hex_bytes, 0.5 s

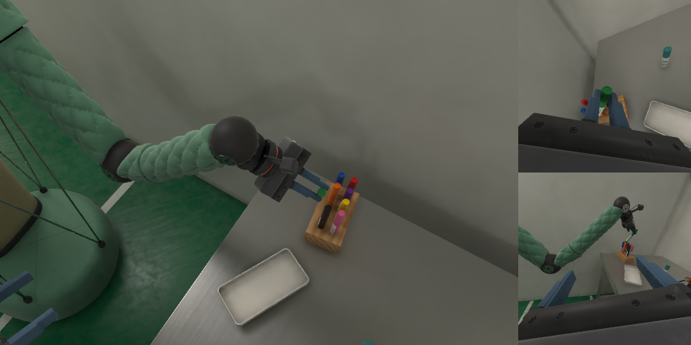R -355 743 196, 71 7 70, 67 -38 -64, 110. L 148 727 408, 81 57 -15, -52 56 -64, 16. Camera 990, 3 85 52, 100 -4 0

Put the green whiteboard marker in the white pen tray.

800800800800800800000853A097808516A9C4DFFF
